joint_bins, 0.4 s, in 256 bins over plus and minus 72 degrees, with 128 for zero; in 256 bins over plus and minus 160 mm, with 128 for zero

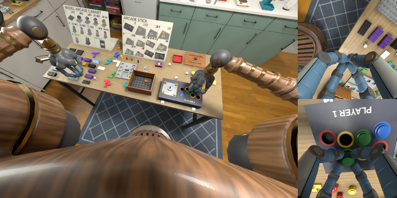R joints 71 77 -101 130 74 -90 30, 494 -288 881, 0 0 -100, 86 51 0, 28, tips 0 -24 178, 24 -1 178, 1 24 178, -24 0 178. L joints 95 88 -89 126 88 -92 -79, 454 519 988, 0 0 -100, 35 94 0, 5, tips 0 12 178, 13 0 177, 0 -12 178, -11 0 178. Torso joints 297. Base. Camera 85 16 1522, 41 4 -91, 11 -99 1

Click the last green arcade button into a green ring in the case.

128 127 126 127 126 129 128 17 128 128 128 128 128 128 128 128 128 128 128 128 128 128 128 128 128 128 128 0 128 128 128 128 128 128 128 128 128 128 128 128 128 128 128 128
